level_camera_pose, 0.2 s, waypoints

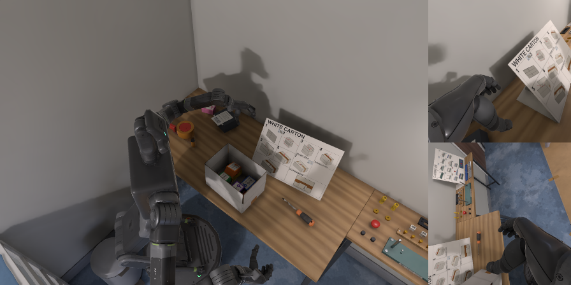R 140 1139 366, 41 36 84, 51 67 -54, 76, tips 15 1 125, 21 92 125, 4 92 125, -12 93 122, -28 93 108. L 133 1242 1143, 25 95 -18, -90 17 -40, 75, tips 15 -2 124, 21 -92 125, 4 -92 125, -12 -93 121, -28 -94 108. Base. Camera 2273, -3 78 62, 100 3 0
R535785341541536584551567446076t500500500i500500500m500500500r500500500l500500500 L533811536525595482410517460075t500500500i500500500m500500500r500500500l500500500 B500500500

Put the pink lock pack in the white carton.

Rt500501500l500501500 L521825564516598487423504437075
